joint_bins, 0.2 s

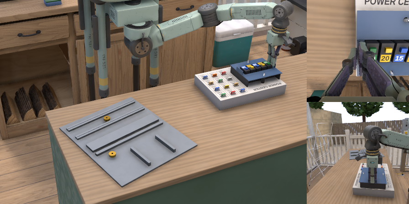R joints -88 106 79 59 80 108 26, 565 520 973, 0 -3 -100, 0 -100 3, 2. Torso joints 587. Base. Camera 2031 -745 2005, -75 34 -56, 41 91 2

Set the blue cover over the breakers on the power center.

127 128 128 130 128 128 127 37 128 128 128 128
